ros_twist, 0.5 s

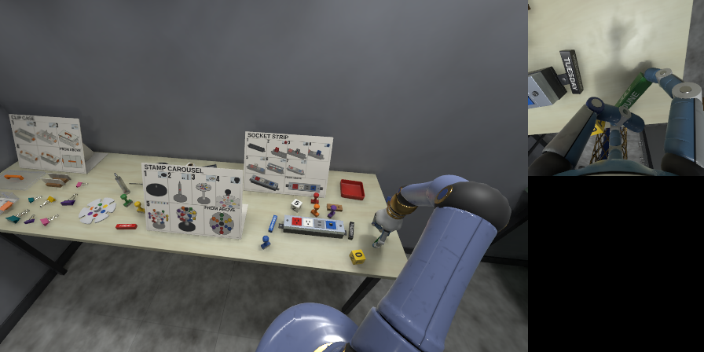R 546 -238 58, 7 6 -100, -69 -71 -9, 75, tips 0 29 102, 48 25 147, -48 25 147. Base. Camera 22 160 822, 72 8 -68, 11 -99 0

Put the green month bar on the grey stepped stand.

twist: {linear: {x: 0.001, y: 0.187, z: 0.188}, angular: {x: 0.01, y: 0.01, z: -0.29}}
gripper: {position: 0.060}
thumb: {thumb_x: 0.000, thumb_y: 0.000, thumb_z: 0.000}
index: {index_x: 0.000, index_y: 0.000, index_z: 0.000}
middle: {middle_x: 0.000, middle_y: 0.000, middle_z: 0.000}
cmd_vel: {linear: {x: 0.000, y: 0.000}, angular: {z: 0.000}}
